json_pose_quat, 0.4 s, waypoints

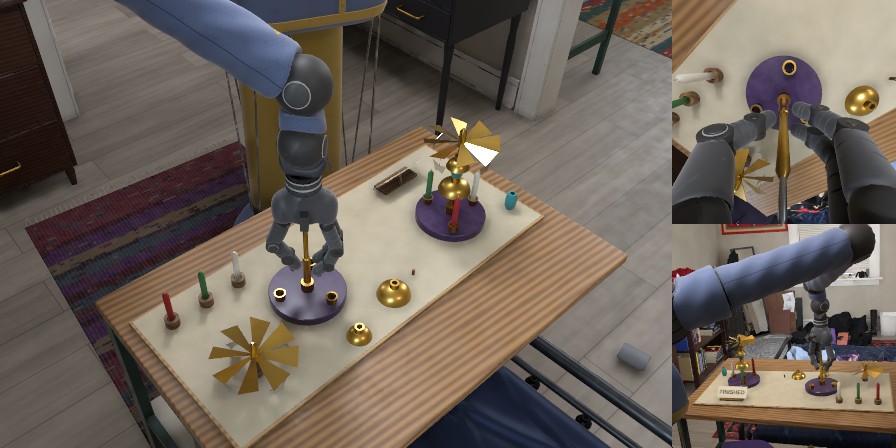R 807 -233 915, 0 0 -100, 31 95 0, 19, tips 0 -22 177, 15 20 178, -15 20 178. Base. Camera 1609 -455 1800, -68 24 -69, 33 95 0
{"arm": {"position": [0.807, -0.233, 0.915], "rotation": [0.001, -0.155, -0.988, 0.001], "gripper": 0.019, "thumb": [0.000, -0.022, 0.177], "index": [0.015, 0.020, 0.178], "middle": [-0.015, 0.020, 0.178]}, "base": [0.000, 0.000, 0.000]}

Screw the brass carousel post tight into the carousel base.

{"arm": {"position": [0.805, -0.227, 0.915], "rotation": [0.003, 0.251, -0.968, 0.002], "gripper": 0.020}}
